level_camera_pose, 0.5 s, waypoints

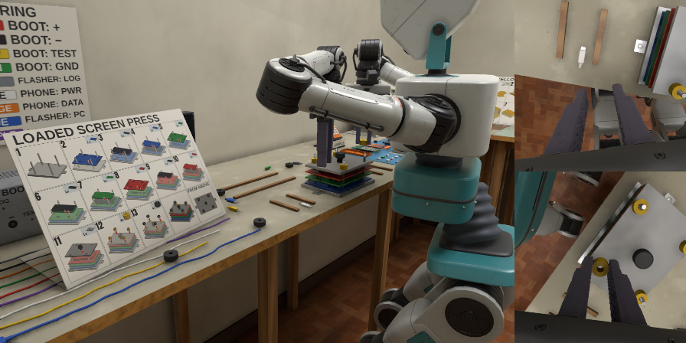R 320 242 1144, 0 100 0, -96 0 29, 21. L 175 262 985, 0 100 0, 45 0 89, 34. Base. Camera 390, 0 28 96, 100 1 0
R580560536500600500404500529021 L544566496500600500545500589034 B500500500

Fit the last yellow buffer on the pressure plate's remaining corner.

R580560536500600500404500529016 B500500461
